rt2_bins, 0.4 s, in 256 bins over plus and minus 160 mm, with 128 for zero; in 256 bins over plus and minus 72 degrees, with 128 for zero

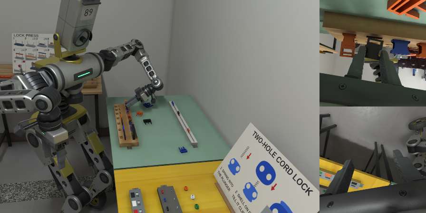R 381 -410 222, 0 0 -100, -98 17 0, 70. L 140 309 58, -57 -59 -57, 67 -73 9, 26. Base. Camera 995 -867 790, -43 78 -45, 86 51 7

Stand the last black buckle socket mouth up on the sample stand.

0 128 128 128 128 128 128 93 125 128 125 126 132 129 255 128 128 128
